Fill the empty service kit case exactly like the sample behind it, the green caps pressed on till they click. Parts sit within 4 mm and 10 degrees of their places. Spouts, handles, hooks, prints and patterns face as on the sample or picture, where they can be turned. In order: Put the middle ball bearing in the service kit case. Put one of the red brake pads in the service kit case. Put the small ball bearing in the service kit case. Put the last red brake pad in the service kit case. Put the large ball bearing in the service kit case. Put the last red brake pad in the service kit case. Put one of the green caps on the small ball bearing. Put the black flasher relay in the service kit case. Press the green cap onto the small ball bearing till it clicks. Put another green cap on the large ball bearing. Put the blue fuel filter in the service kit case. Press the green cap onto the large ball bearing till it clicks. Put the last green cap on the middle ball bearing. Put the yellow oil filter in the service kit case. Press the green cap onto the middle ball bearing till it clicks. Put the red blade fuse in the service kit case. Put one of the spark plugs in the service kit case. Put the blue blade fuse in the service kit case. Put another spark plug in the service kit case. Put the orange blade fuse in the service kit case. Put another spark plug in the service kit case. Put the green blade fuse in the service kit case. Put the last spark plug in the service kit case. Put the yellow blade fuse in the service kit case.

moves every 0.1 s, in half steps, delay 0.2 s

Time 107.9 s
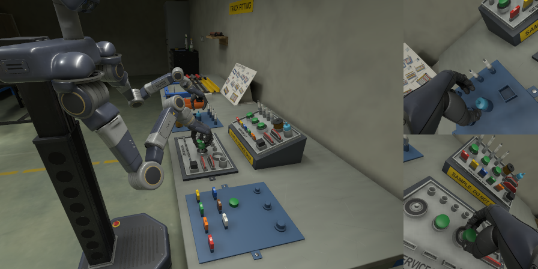C528 R498624456500600500598500522022t515527624i523561625m507565626r490542556l478542551e452611385 L493616553500600499402500478041t515481625i524426625m506425625r490459566l479461560e398599550

hold
hold
R501500496 L499498496
R501500494 L499498494
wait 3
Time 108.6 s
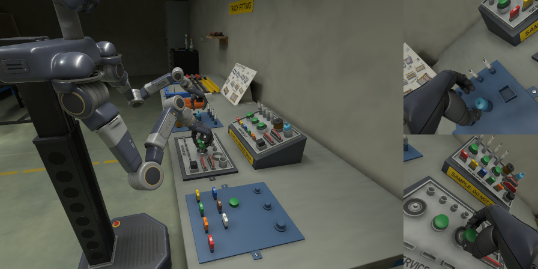C528 R499624456500600500598500522021t515527624i523561625m507565626r490542556l478542551e452612384 L493616552500600499402500478041t515481625i524426625m506425625r490459566l479461560e398599550

R497502503498500500500 L496506499
R496504507498500498500 L494516499
R499508506 L497522497500502500500
R498510502i500497499m499488495 L498522498
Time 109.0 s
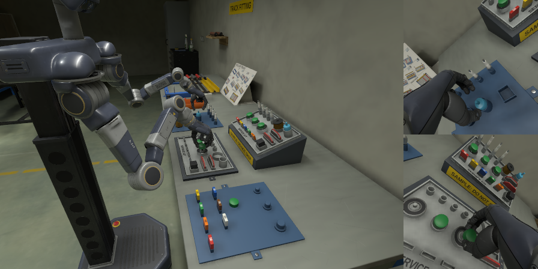C528 R498625456500600499598500522021t515527624i523561625m507565626r490542556l478542551e452611385 L493617552500600499402500478041t515481625i524426625m506425625r490459566l479461560e397600549

R498510498 L498520498
R498510498 L498520498
R498510498 L498514500
R498510498 L498510500
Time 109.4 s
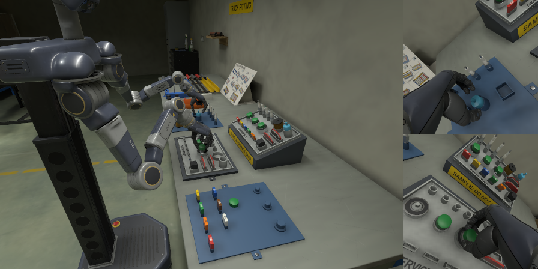C528 R498626457501600499598499522021t515527624i524561624m506565626r490542556l478542551e451612385 L493622552500600499402500479041t515481625i524426625m506425625r490459566l479461560e396602546

hold
hold
hold
hold
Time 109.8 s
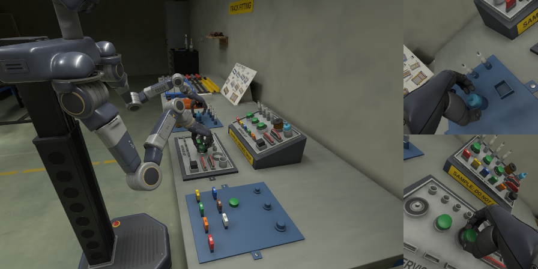C528 R499627457501600499598499522021t515527624i524561624m506565626r490542556l478542551e450612385 L493624552500600499402500479041t515481625i524426625m506425625r490459566l479461560e395603546

hold
hold
R499500496t499508498i500499500m500493498 L499500496t500494499i500504500m500504500
R499502496t500499500i500499500m500499500 L499502496
Rt500498500i500501500m500501500 Lt500495500i500504500m500504500
